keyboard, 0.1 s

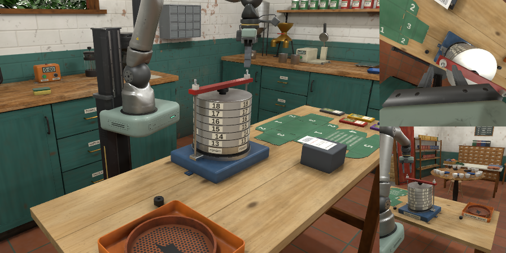R 211 166 1154, 0 100 0, -23 0 -97, 46. Base. Camera 512, 0 34 94, 100 0 0

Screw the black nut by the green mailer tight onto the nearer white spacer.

> d1 r4 w12 q6
